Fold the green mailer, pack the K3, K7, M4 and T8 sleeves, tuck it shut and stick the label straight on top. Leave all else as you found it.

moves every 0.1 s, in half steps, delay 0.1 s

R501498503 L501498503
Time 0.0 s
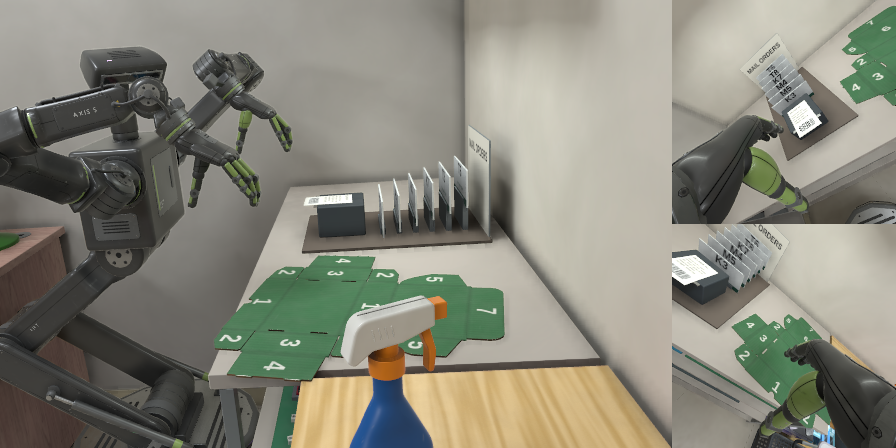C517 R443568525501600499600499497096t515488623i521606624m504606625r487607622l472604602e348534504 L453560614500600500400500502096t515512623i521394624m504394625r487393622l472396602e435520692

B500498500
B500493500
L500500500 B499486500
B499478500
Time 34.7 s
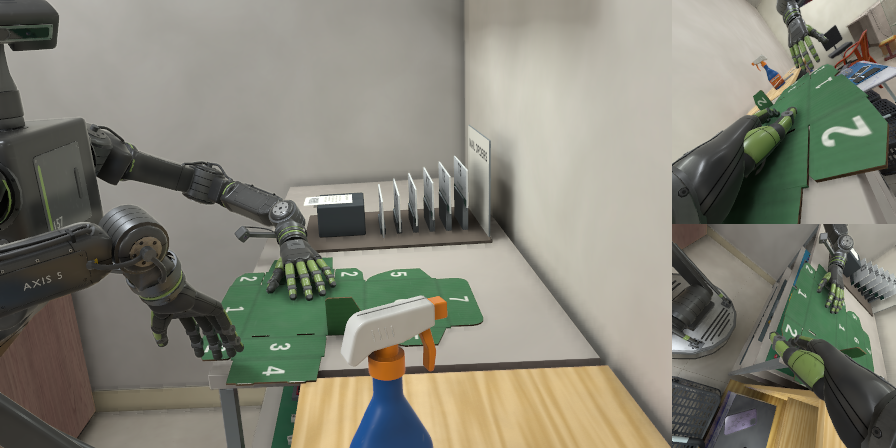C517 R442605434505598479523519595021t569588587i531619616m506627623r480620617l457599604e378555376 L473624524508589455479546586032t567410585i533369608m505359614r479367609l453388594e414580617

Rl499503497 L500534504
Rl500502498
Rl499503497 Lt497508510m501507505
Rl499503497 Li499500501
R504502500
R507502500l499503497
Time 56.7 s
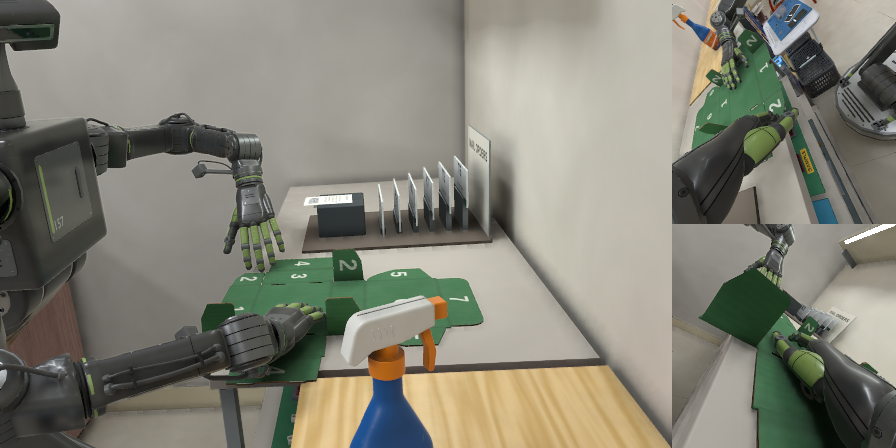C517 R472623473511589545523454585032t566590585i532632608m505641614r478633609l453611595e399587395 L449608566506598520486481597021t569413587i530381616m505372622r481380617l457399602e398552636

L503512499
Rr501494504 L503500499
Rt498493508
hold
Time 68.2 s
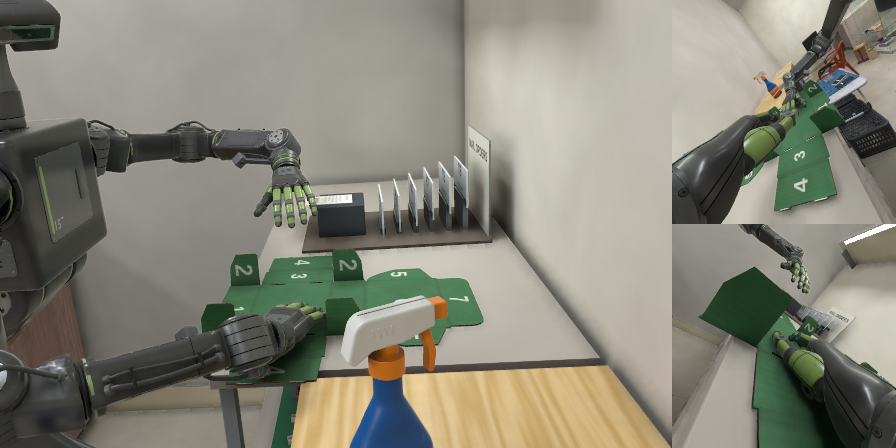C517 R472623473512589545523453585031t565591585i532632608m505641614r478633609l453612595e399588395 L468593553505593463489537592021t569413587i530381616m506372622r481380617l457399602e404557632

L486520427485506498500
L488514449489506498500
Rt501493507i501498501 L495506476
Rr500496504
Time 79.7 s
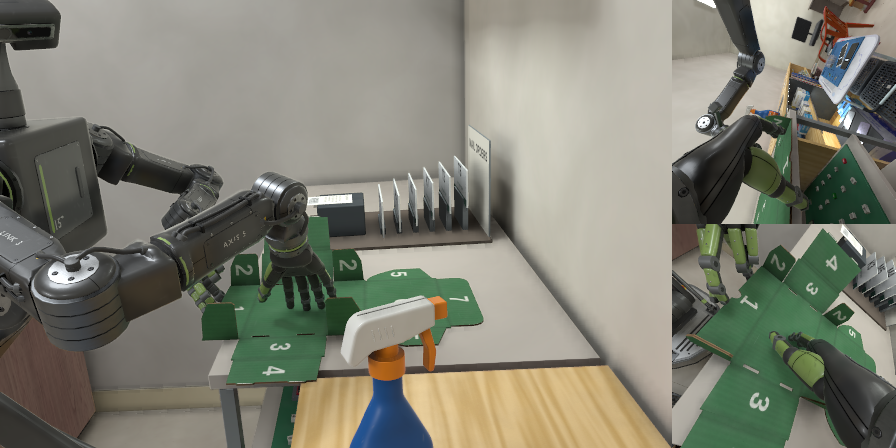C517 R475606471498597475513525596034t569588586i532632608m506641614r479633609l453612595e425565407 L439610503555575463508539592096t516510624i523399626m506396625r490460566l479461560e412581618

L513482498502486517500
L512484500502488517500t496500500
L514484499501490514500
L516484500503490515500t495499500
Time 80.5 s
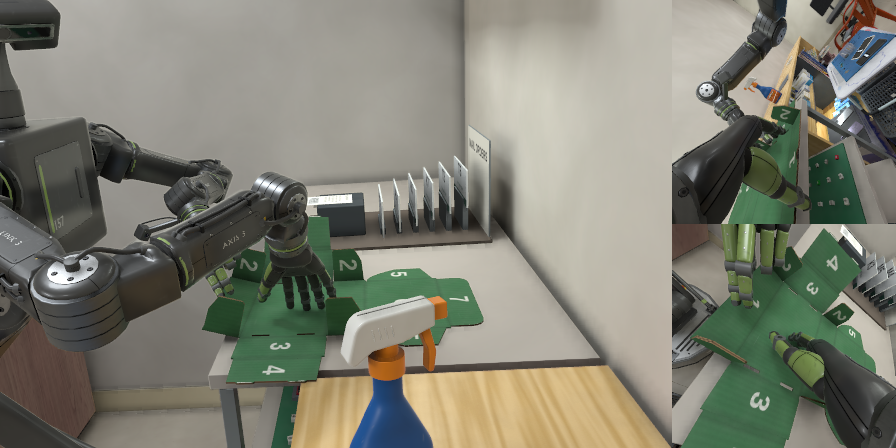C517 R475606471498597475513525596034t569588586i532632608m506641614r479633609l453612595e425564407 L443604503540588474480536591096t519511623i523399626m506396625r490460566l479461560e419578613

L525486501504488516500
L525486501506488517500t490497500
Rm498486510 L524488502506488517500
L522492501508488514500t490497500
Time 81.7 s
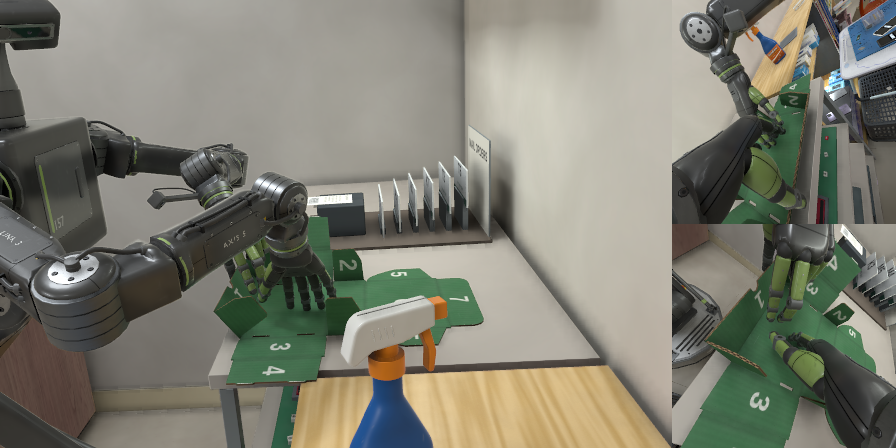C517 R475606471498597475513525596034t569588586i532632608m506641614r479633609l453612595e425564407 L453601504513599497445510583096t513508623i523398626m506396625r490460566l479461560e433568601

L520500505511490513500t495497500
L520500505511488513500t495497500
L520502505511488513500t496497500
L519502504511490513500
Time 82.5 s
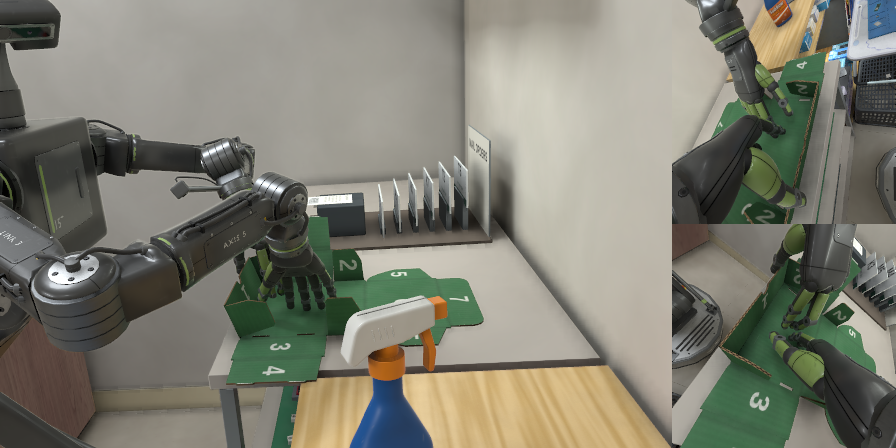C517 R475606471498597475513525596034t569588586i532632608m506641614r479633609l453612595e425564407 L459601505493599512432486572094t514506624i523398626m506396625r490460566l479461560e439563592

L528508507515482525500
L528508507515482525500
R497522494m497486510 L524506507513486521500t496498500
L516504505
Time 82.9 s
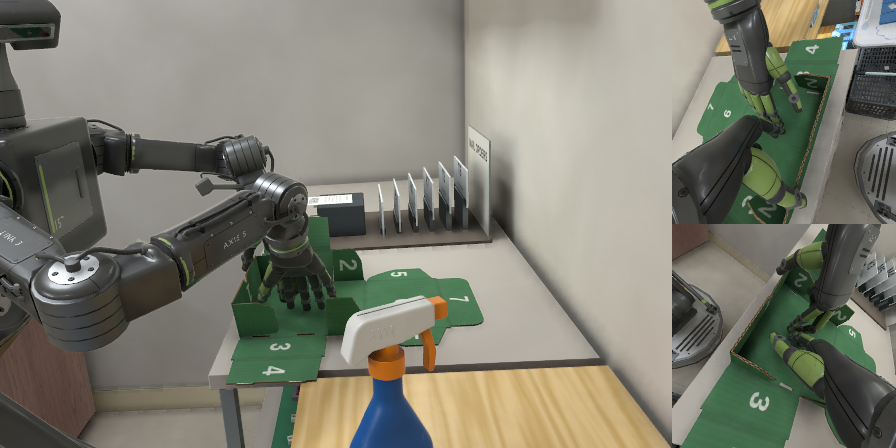C517 R475606471498597475513525596034t569588586i532632608m506641614r479633609l453612595e425564407 L462603507474594520428467561095t515508623i523398626m506396625r490460566l479461560e441561586

L508502502502498504500t497497500
hold
hold
Rm497485509
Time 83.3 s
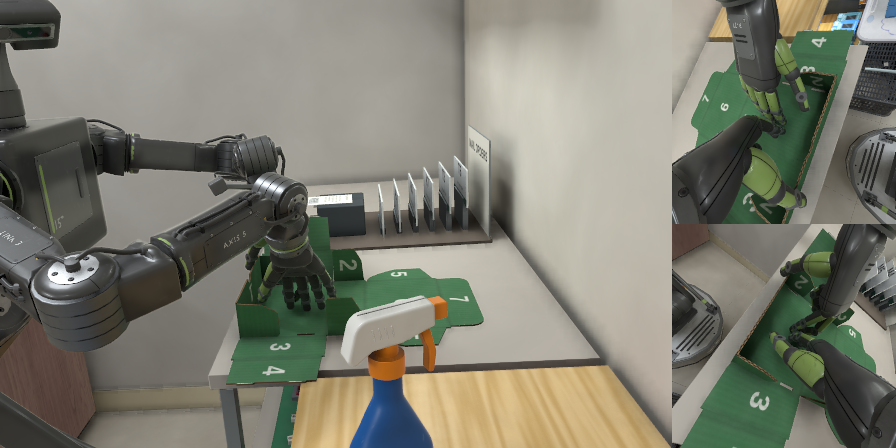C517 R475606471498597475513525596034t569588586i532632608m506641614r479633609l453612595e425564407 L464603507468592522427462557094t515507623i523398626m506396625r490460566l479461560e442561583

L503508502
L501516503t498499500
L501524503
L501528503t498498500
L501528503
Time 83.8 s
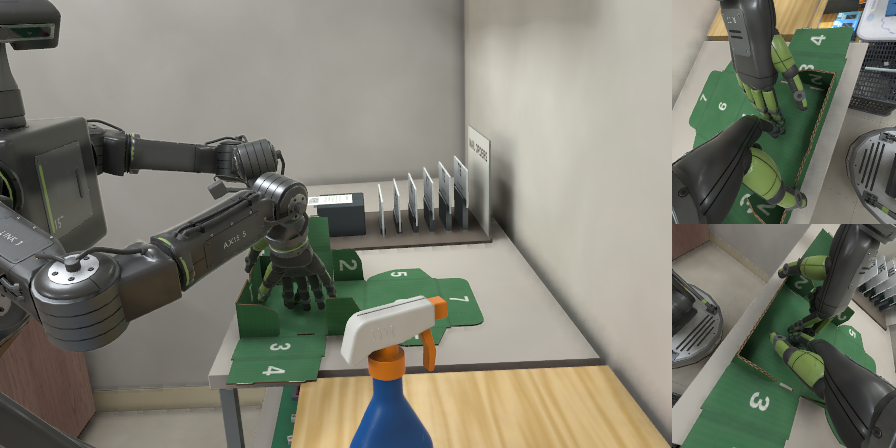C517 R475606471498597475513525596034t569588586i532632608m505641614r479633609l453612595e425564407 L463605507469592522427462557095t515508623i523398626m506397625r490460566l479461560e442562584

L500530504
L500530504m501497502
Lt498496501m501496502
Rm499485510 Li500497499
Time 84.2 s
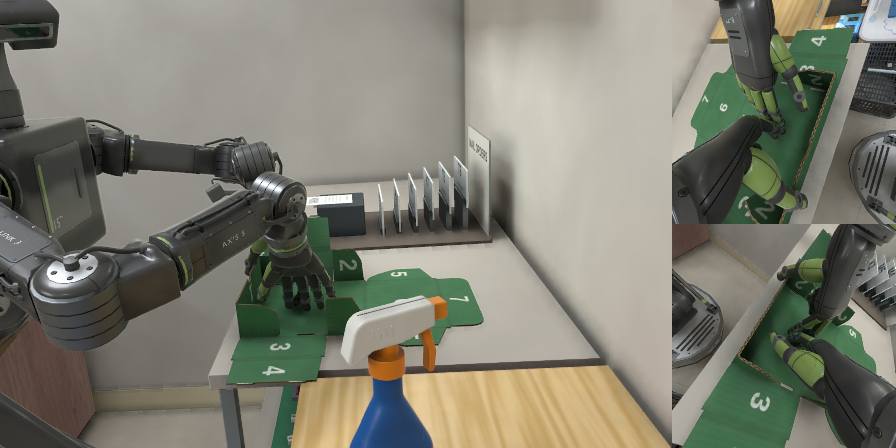C517 R474606471498597474513526596034t569588586i532632608m504641614r479633609l453612595e425564407 L464605506471594520426465558095t515509623i523399626m506399624r490460566l479461560e441563584

Li500498499m502494502
Lt498495501m502493502
L499532506
L499536506m502491501
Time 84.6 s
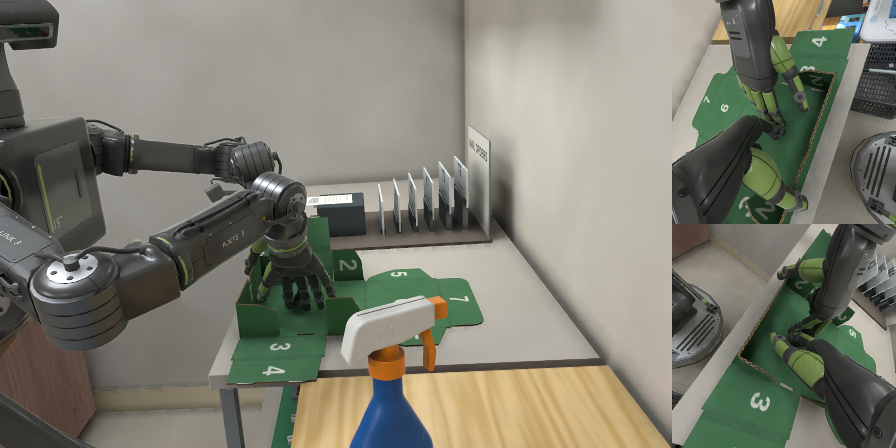C517 R474606471498597474513526596034t569588586i532632608m505641614r479633609l453612595e425564407 L464605506472594520426465558095t515510623i523400626m506400625r490460566l479461560e441563584

R500512493i501507493m500495504r499508493l499507494 L499538506
R501474494i501511489m500502498r499511489l498510491 Lm502490501
R503434495489502507500m501505496r499509490 Lm502489500
R507416495501504510500m501509492 Lt497495501m502487500
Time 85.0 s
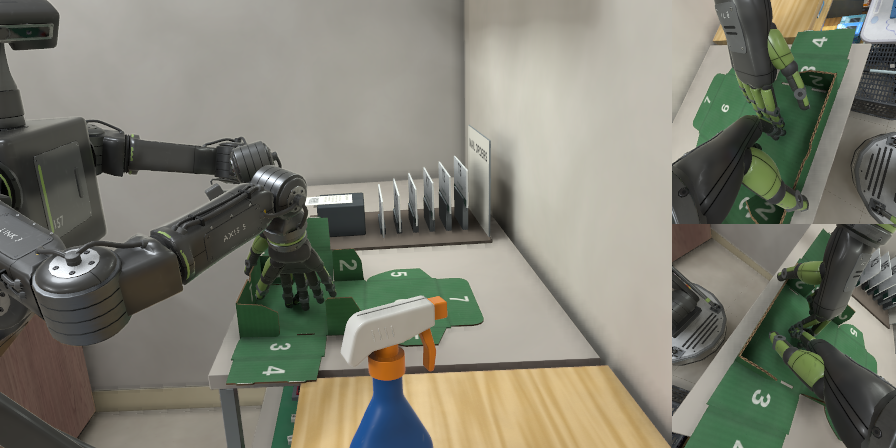C517 R474604470496596472513529595036t569588586i533637602m504641614r478641602l452618589e426563408 L464605506472594520426466558094t516510623i523401626m506401626r490460566l479461560e441563584

R512428495513508514500i501505495m501509491e510464503 Li502493498m502486500
R515450495521512519500i502506494m501508492e503480499 Li502492497m501485499
R517468491526514522500i502507492m501506494 Li502492497
R517480491529514521500i503507492m500502498 Lt496494501m501484499
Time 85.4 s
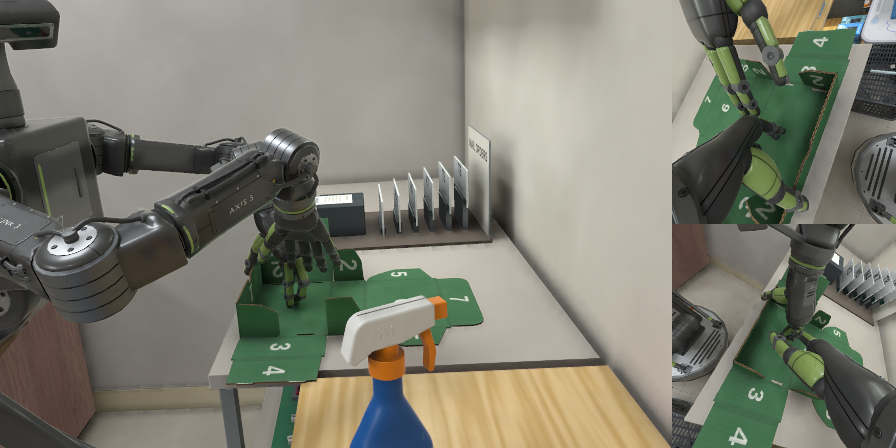C517 R475589469483597482517521596045t569588586i532642599m505653603r478642601l451621586e428557408 L464605506472594519426466558096t516511623i524398625m506401626r490460566l479461560e441563585

R516486488527514520500i501501498 Li500497499m501483499
R514490487527514520500i499498502 Li500499499m502482498
R516492488526514522500 Lm502481498
R516492488526516522500i499499502 Lm502480498
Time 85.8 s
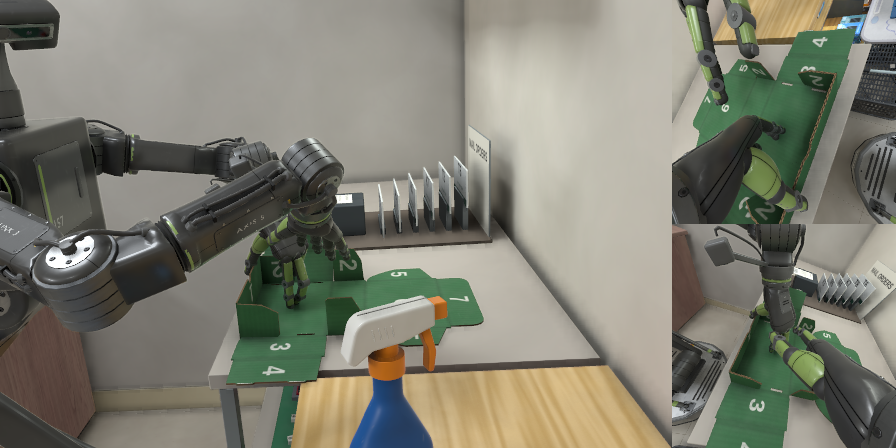C517 R477586467467594504525504597046t569588586i534644596m505654602r478642601l451621586e427559408 L464605506472594520426466558096t515511623i524398626m506400626r490460566l479461560e441563584

R515494490527516520500 Li500497499m502479497
R514494487527514520500
R514494487527514520500 Lm502478497
R515494490527514520500 Lm502477496
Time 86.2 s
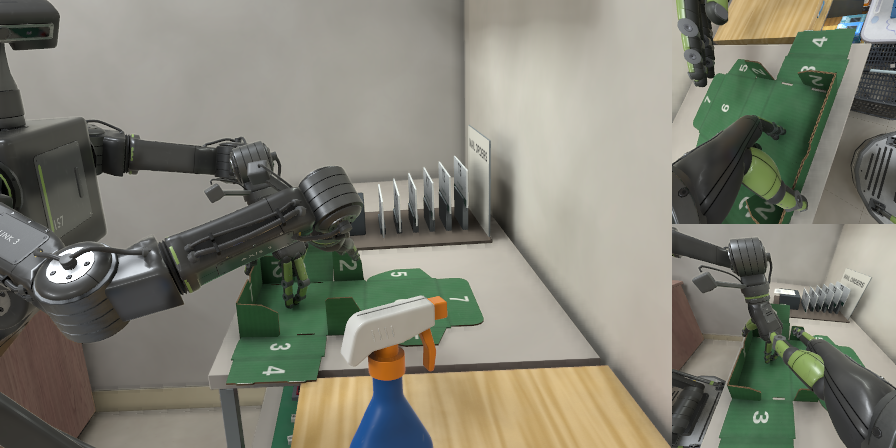C517 R479584466455585527536489593046t569588586i534643597m505654602r478642601l451621586e426563408 L464605506472594520426466558095t515510623i524399626m506400625r490460566l479461560e441563584

R515496490526514522500
R513494489526514522500 Lm502476496
R513494489527514520500
R513496489527514520500 Lt498495500m502476495
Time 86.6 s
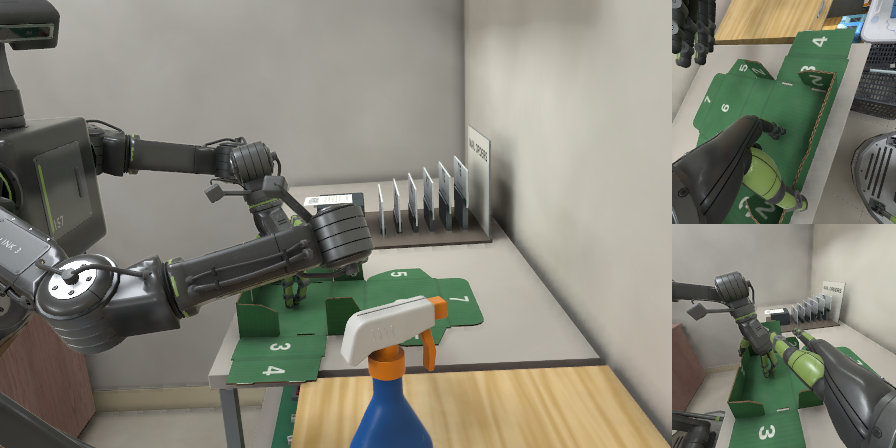C517 R481582465447571546546479586046t569588586i533643597m505654602r478642601l451621586e426567409 L464605506472594520426466558095t514510623i524399626m506400625r490460566l479461560e441563584

R513498489526514522500 Lm502475495
R513498489526514522500
R512500491526514522500 Lm503474495
R514502492525514524500
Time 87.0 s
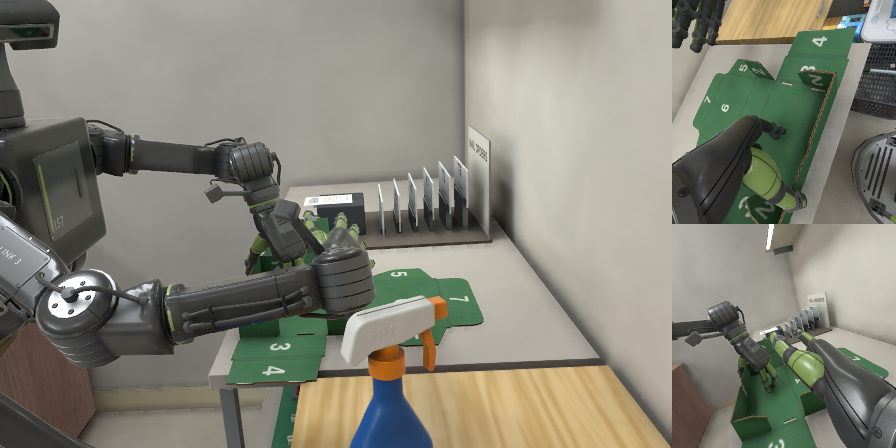C517 R483580463443549566560470574046t569588586i533643597m505654602r478642601l451621586e425571410 L464605506472594520426466558093t515507623i524399626m506400625r490460566l479461560e441563584

R514506492523514525500
R513512494521512528500
R513518494517510531500
R512530495510506534500 Lt498498500m503473494
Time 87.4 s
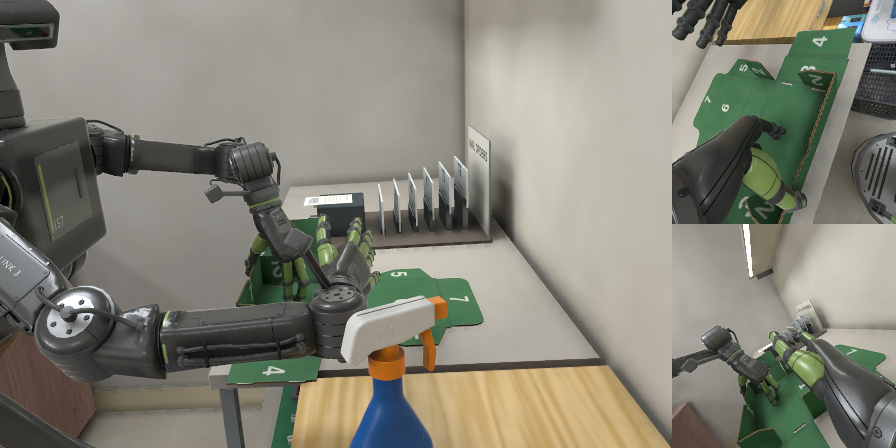C517 R485580461443525578573472563046t569588586i533643597m505654602r478642601l451621586e423577411 L464605506473594520426466558093t515507623i524399626m506400625r490460566l479461560e441563584

R511542497507502536500
R511546502504500537500
R510544506502500536500
R506536517502500529500
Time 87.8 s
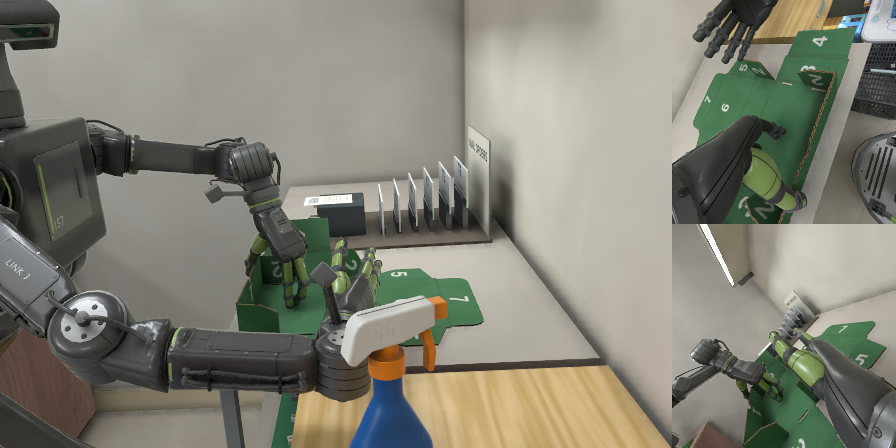C517 R487588461440506580579490560046t569588586i533643597m505654602r478642601l451621586e424580415 L464605506473594520426466558093t515507623i524399626m506400625r490460566l479461560e441563584

R505526531501500519500 Lm502472494
R502514540
R499504541
R502502524
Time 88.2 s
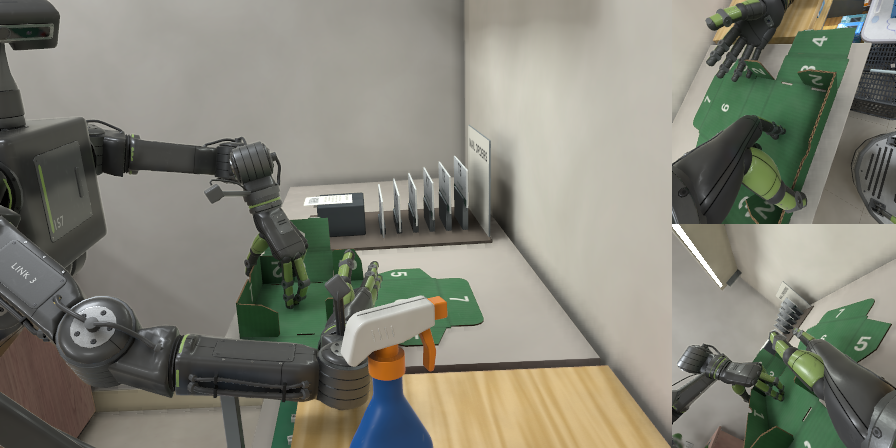C517 R486592468440499580580499560046t569588586i533643597m505654602r478642601l451621586e424583418 L464605507472594520426466558093t515507623i524398626m506400624r490460566l479461560e441563584

R503502506
hold
hold
Rl500500499
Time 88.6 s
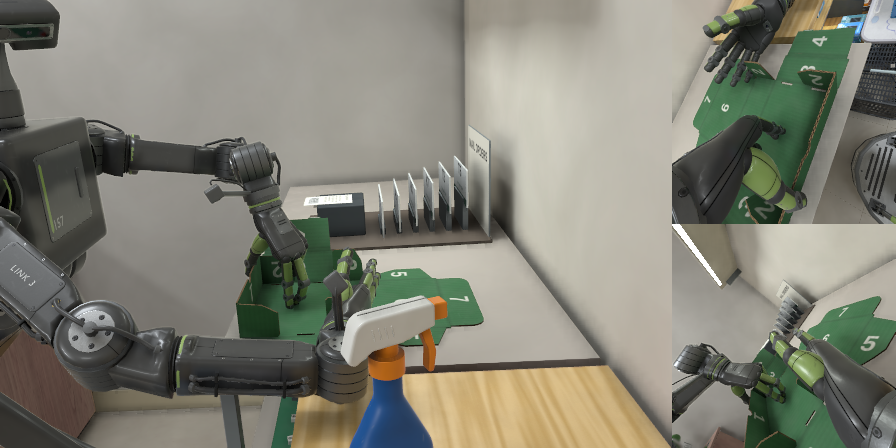C517 R486592470440499580580499560046t569588586i533643597m505654602r478642601l451621585e423584418 L464605507473594520426466558093t515507623i524398626m506400624r490460566l479461560e441563584

Rl500500499 Lt498498501
R505502499l500500499
R507504500
hold
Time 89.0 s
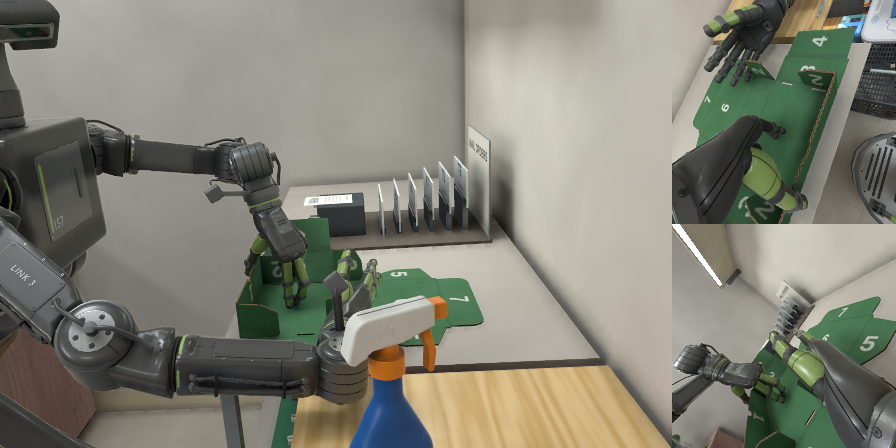C517 R486592470440499580580499560046t569588586i533643597m505654602r478642601l452621585e423584418 L464605507473594520426466558095t515509623i524398626m506400624r490460566l479461560e441563584

Rl500500501
hold
hold
hold
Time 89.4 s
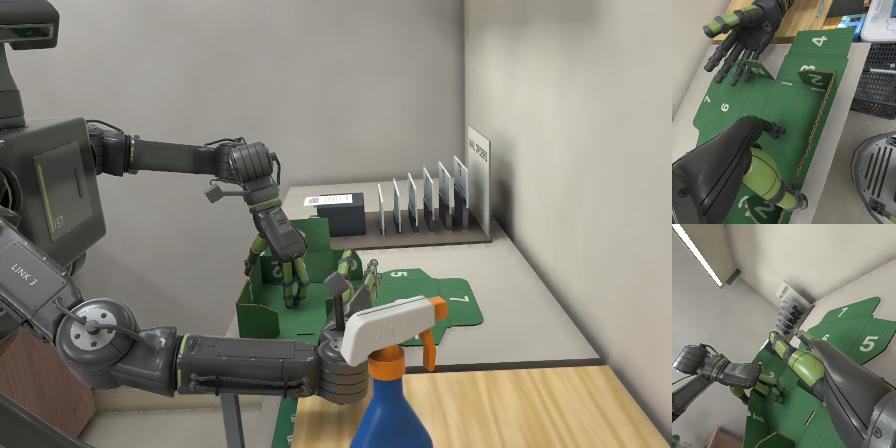C517 R487592470440499580580499560046t569588586i533643597m505654602r478642601l451621585e423584418 L463605507472594520426466558095t515509623i524398626m506399624r490460566l479461560e441563584

hold
R495496504499502502500 Lt498497500
R485490510497502501500
R483494506497500494500
R483500502499496486500 Lt498497501
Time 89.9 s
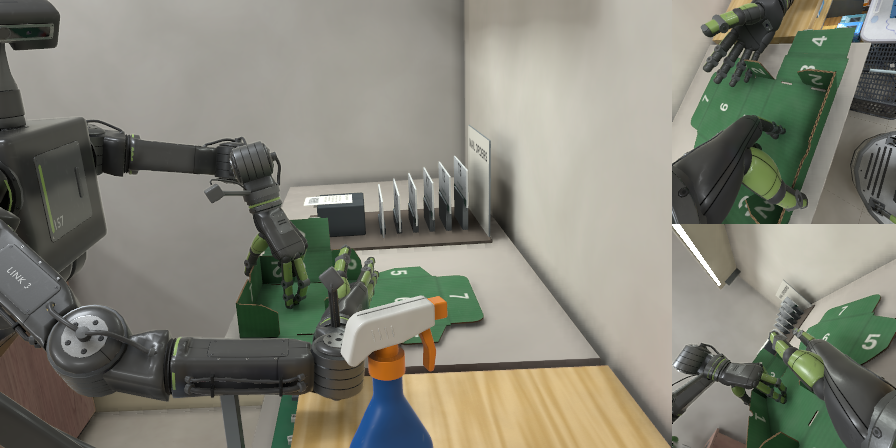C517 R485591471441500580580499559046t569588586i533643597m505654602r478642601l452622584e421586415 L464605507472594520426466558094t516508623i524398626m506399624r490460566l479461560e441563584

R484506500499496481500
R484506500499496481500l500497503 Lt498496501i500498499
R482506499499494481500
R483506497499494481500l500497504 Lt498495501i500497499
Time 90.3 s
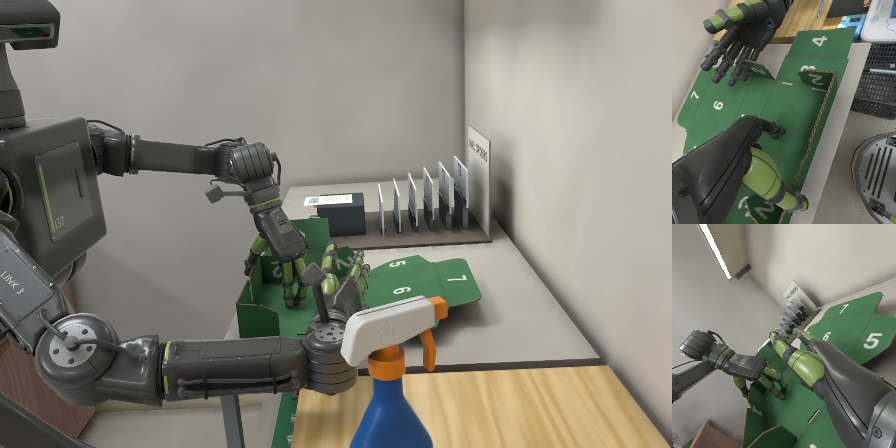C517 R482591471440509579578489561046t569588586i533643597m505654602r478642601l451623583e419587413 L464605507472594520426466558096t516510623i524399626m506399624r490460566l479461560e441563585

R483508497499494481500 Lt497496500
R482510499499494481500l501496504 Lm502473495
R481510501499494481500
R482512499499494481500l502495505 Lt497496501i500497499m502473495
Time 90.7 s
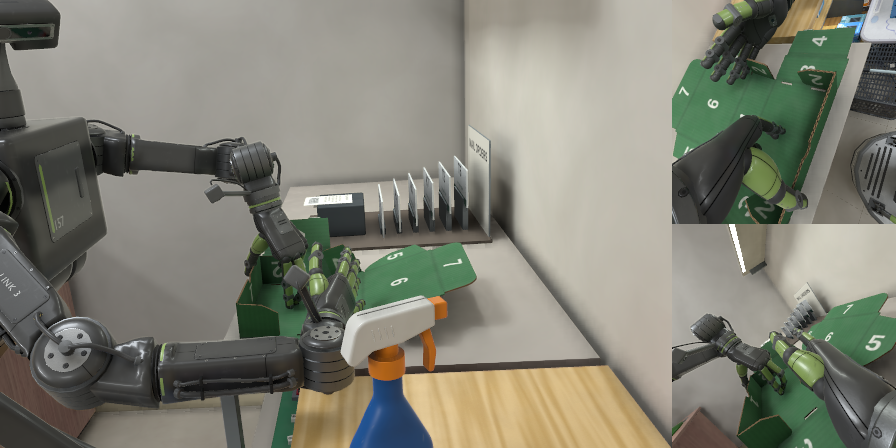C517 R479593470439519577573477564046t569588586i533643597m505654602r478642601l450623583e417587413 L464605507472594520426466558094t516508623i524398626m506399624r490460566l479461560e441563585

R482510499499494481500l502496505
R484512500497494482500l502496506
R484512500497494482500l502496506 Lm502473495
R484514500498494480500l502497505 Lt497495501i500498499
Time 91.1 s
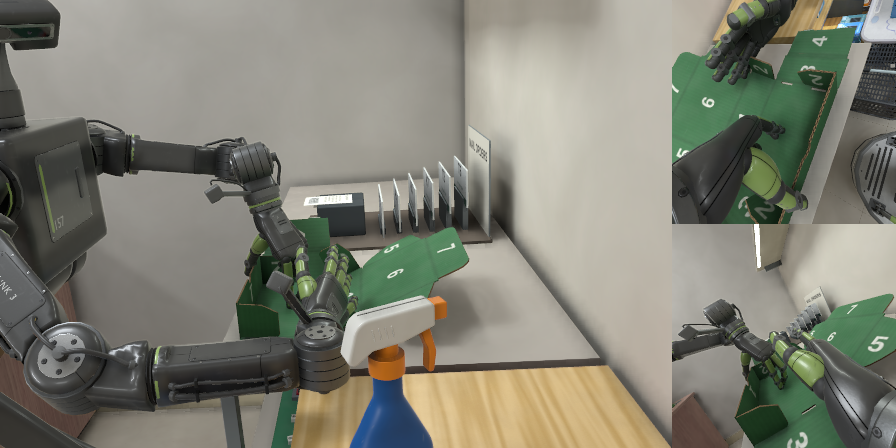C517 R476595470440530575567467567046t569588586i533643597m505654602r478642601l451621585e416588412 L464605507472594520426466558096t515509623i524397625m506399624r490460566l479461560e441563585

R485516498498494480500e489502491 Lt497496500
R485518498498494483500e490500490
R485518498497494485500 Lm502474495
R485520498496492484500l500496504 Li501496498
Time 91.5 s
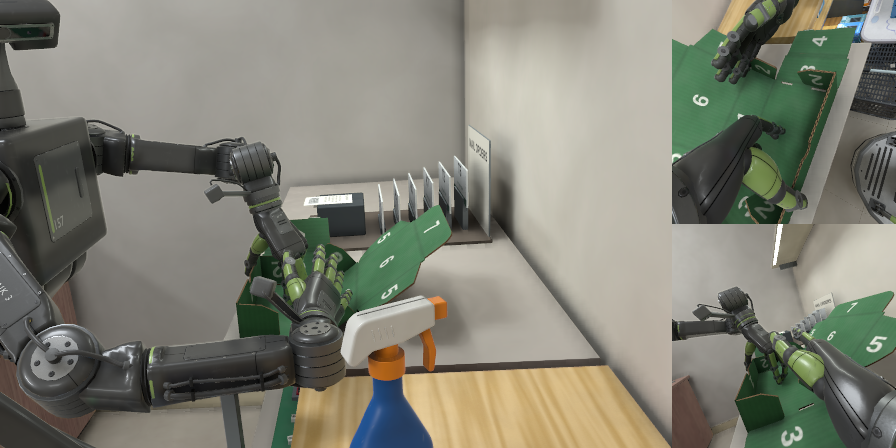C517 R473597469444540572558457569046t569588586i533643597m505654602r478642601l452622585e415588410 L464606507472594520426466558094t515508623i523398626m506399624r490460566l479461560e441563584

R486522496497492482500
R488522497497492482500 Li501495498
R488524497496492484500l499497502
R488524497495492488500l499497502
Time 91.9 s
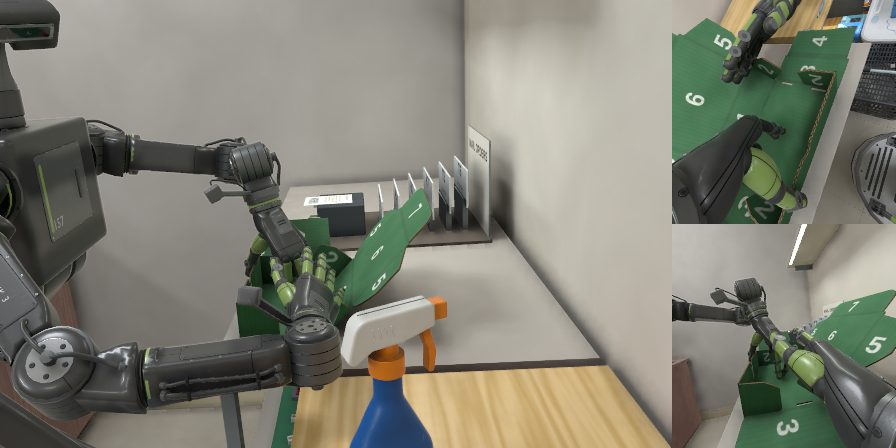C517 R471599468449551569547449572046t569588586i533643597m505654602r478642601l453620587e414588409 L464606507473594520426466558094t515507623i524398626m506399624r490460566l479461560e441563584

R491520499496494495500l499497501
Rl499497501 Li501495497
Rl498498500 Li501494497
Rl498499498 Li501493497
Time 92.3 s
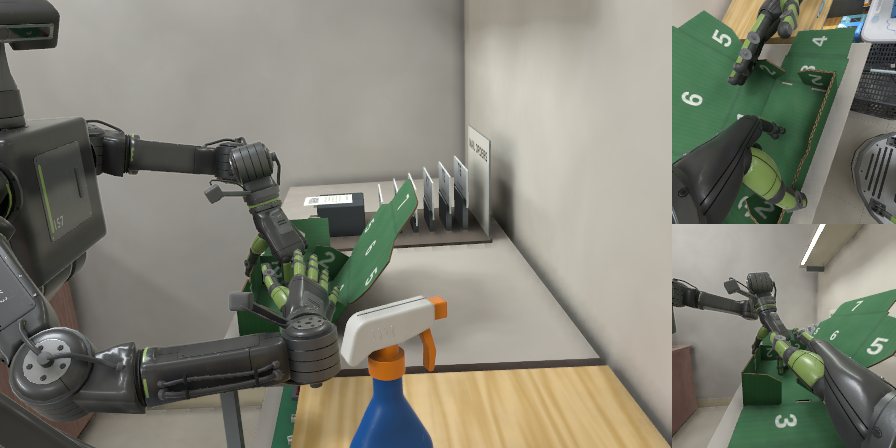C517 R470601468452557567540446574046t569588586i533643597m505654602r478642601l452620587e414589409 L464606507473594520426466558094t515507623i524398625m506399624r490460566l479461560e441563584

Rl498500497 Li500493496
R496516500498498503500i501503496m500503496r499506492l498504493 Li500493496
R492522498496496491500l500503495 Li500493497m502474496
R489528496494492478500r500504495 Li500494497
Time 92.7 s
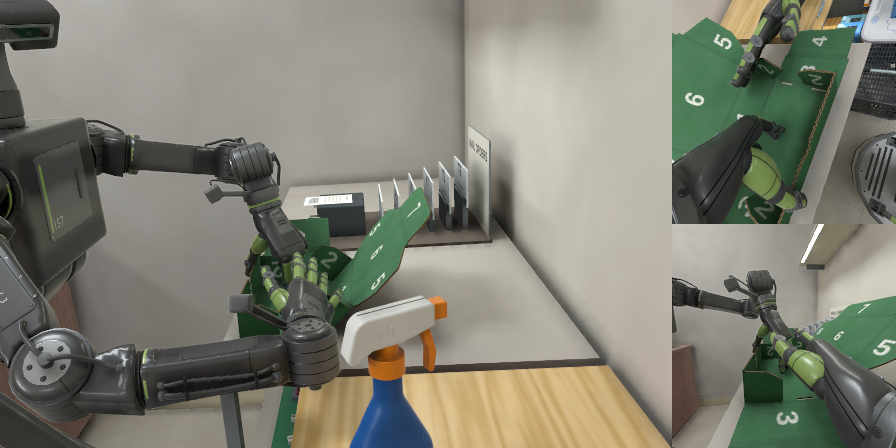C517 R470602468451557566540447575047t569588586i534644596m505654601r478643600l449622582e413589409 L464606506473594520426466558095t515507623i524395624m506399624r490460566l479461560e441563584

R489530496493490473500r500504494l501500500 Li500495497
R491530495493490473500r499504494l501500501 Li501495497
R494530494491492472500l501500502 Li501497498
R494532494491492472500r499503495l502499503 Li500502500
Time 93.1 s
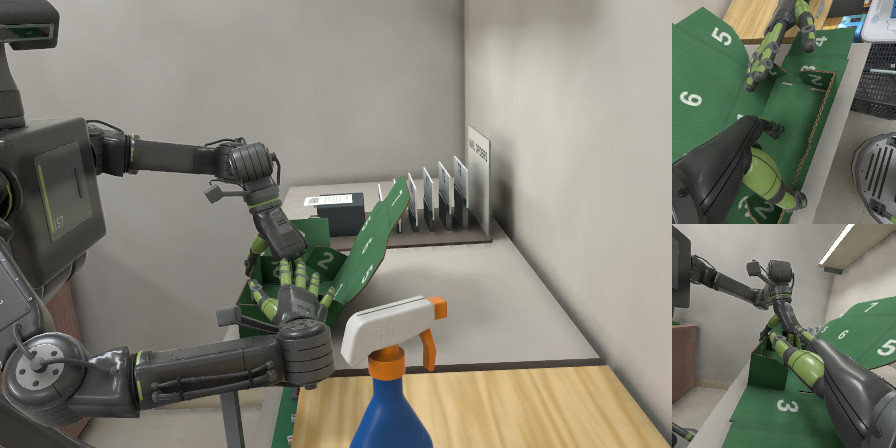C517 R468607466460568562525443579048t569588586i534646593m505656599r478647594l449625577e412590408 L464605506473594520426466558096t515507623i524393624m506399624r490460566l479461560e441563584

R496532495491492472500r499502496l502499504 Li500503501
R499532495489492471500r499502496 Lm503474495
R499532495489492471500l502497505e488498489
R499534495489492471500r499502496l502494509
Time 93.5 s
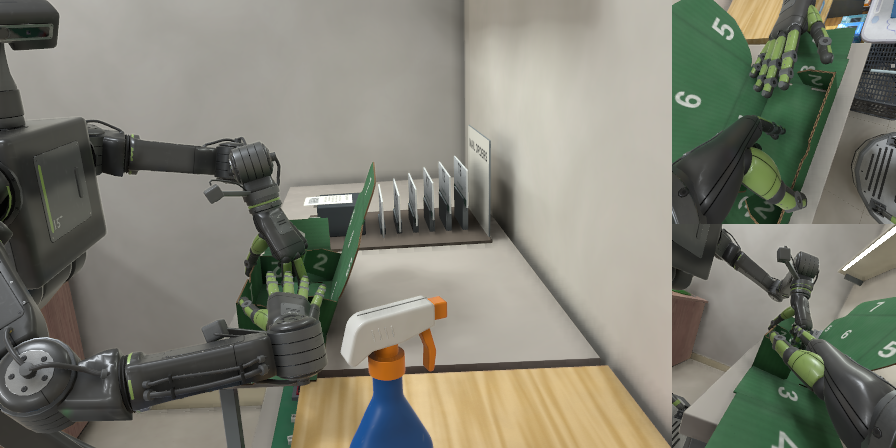C517 R468611465476579556507444583048t569588586i534646593m505656599r477648593l450628575e409590406 L464606506473594520426466558093t515507623i524398626m506399624r490460566l479461560e441563584

R501532494488494472500r500501499l502494509 L500538504
R503530495489496475500l501495508 Li500497499
R499528497491496483500r500500499l501494508
R497526498494498494500r500499500 Li500496499
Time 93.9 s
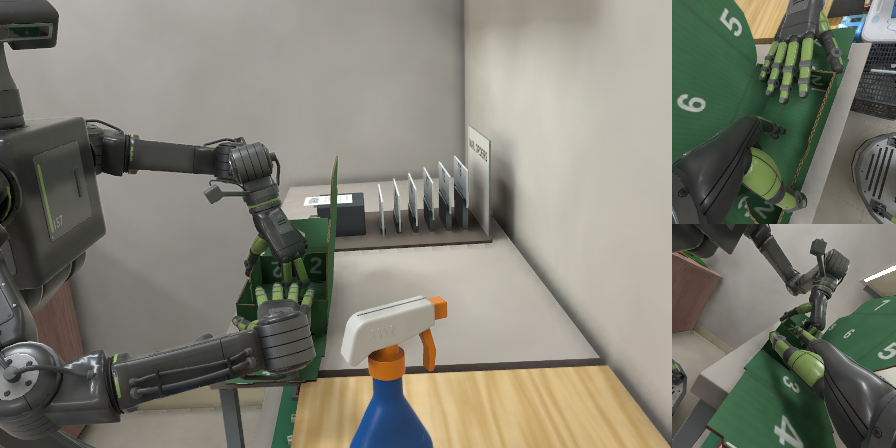C517 R468615463494586550491450586048t569588586i534646593m505656599r477648593l452626580e406590403 L464606506473594520425466557093t515507623i524398626m506399624r490460566l479461560e441563584

Rl500495507 Lm503475496
R498522499i502498503
Rr500501500l499496505 Li500498499
Ri503497503l499496505
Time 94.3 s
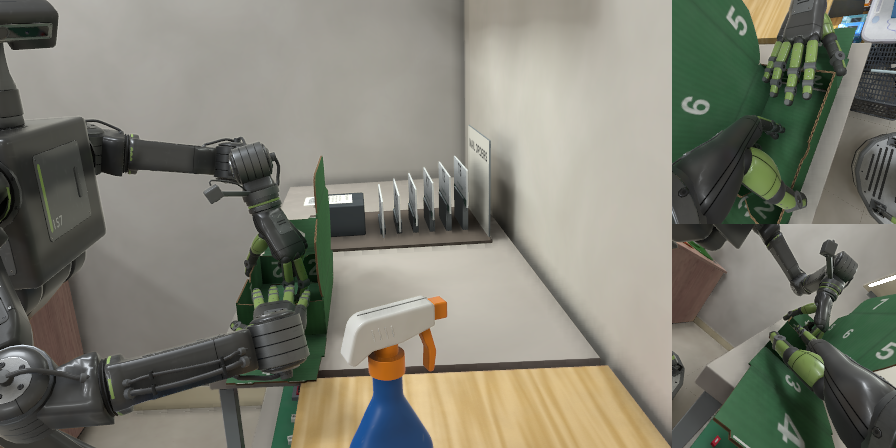C517 R468616463498587550488450586049t569588586i533648591m505656599r477647593l452624582e405590403 L464606507473594520425466558095t515507623i524395625m506399624r490460566l479461560e441563584

Ri503497503 Li500499500
R498528499i504497503 Lt498498500
R500530500i504497503 Li499500500
R500532500493498505500l499497503 Li500501500
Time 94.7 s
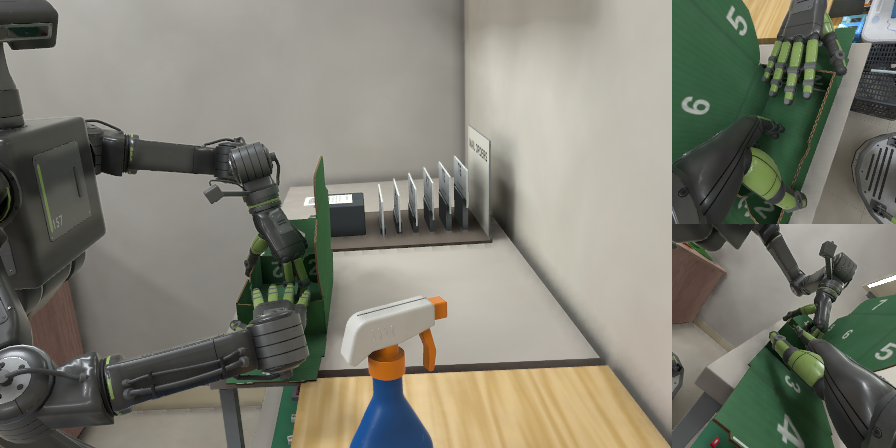C517 R468615463498586550488450586049t569588586i533647592m505656599r477648593l451623583e405590403 L464606507473594520425467558095t515507623i524394624m506399624r490460566l479461560e441563584

Ri504496503
R498532499i504496503l499497503 Li500501501
Ri504496503 Li500502501
Ri504497502
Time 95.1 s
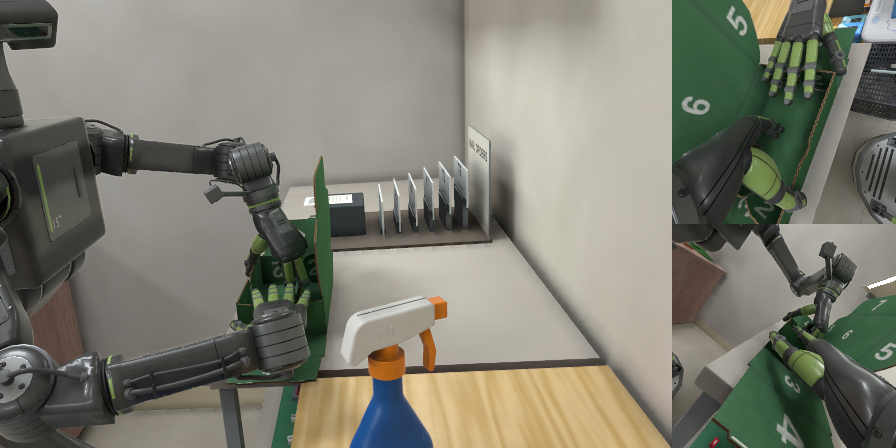C517 R468615463498586551488450585049t569588586i534646593m505656599r477648593l451623583e405590403 L464606507473594520425467558095t515507623i524395624m506399624r490460566l479461560e441563584

Ri504497501l498497502 Li500502501
R498534499i504498500l498498501
Ri504499499l498498501 Li500502501
Ri504499498
Ri504499498l499498501 L499530506t498501500i500499500m503472495
Ri504499498l498498500 L494514506i500498499
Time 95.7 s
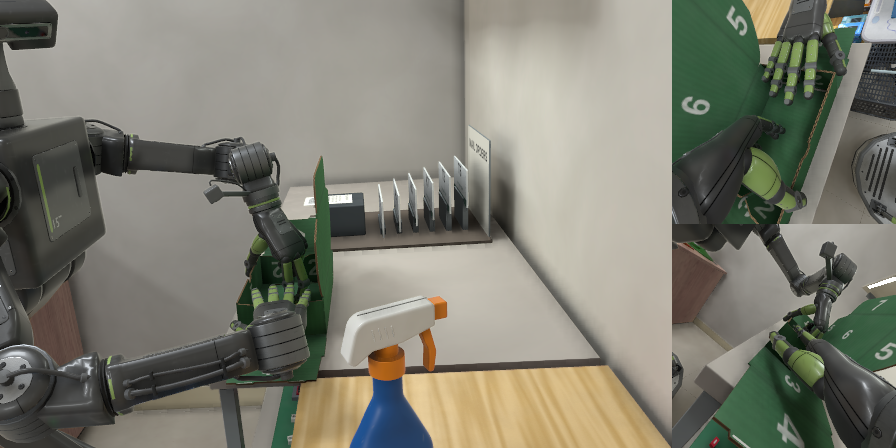C517 R468616463498586551487450585049t569588586i534648591m505656599r477648593l451624582e405591403 L464606507473594520425466558093t515507623i524397625m506399624r490460566l479461560e441563584

Ri505499498l498499500 L493486512504508509500t499501500i500497499
Ri504499499l498499499 L498448520501520503500t501503501i500497499
Ri504498499l498499499 L503414527496526495500t501504500m500499499
Rl498498500 L503398532493528492500t501503500m498516505
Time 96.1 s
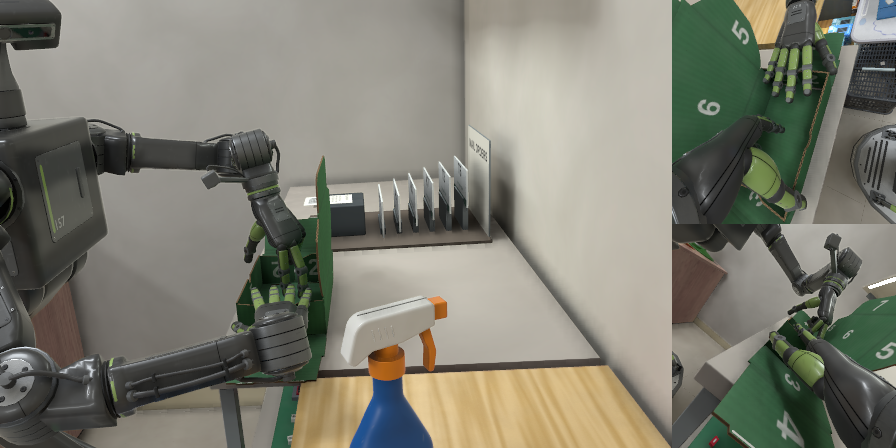C517 R469616463498586551487450585050t569588586i536649588m505656599r477648593l450626579e405591403 L463597509474594522431466564096t514510623i524395625m509373620r490460566l479461560e441560586

Ri501498501l498498501 L503408543493530492500m498519505
Ri500498502l498497502 L505430563489532491500m498513503
R497526501i499498503l499497503 L505458584485532494500m499506501
R497528501i498498504l499497503 L505486600482532494500e443514599
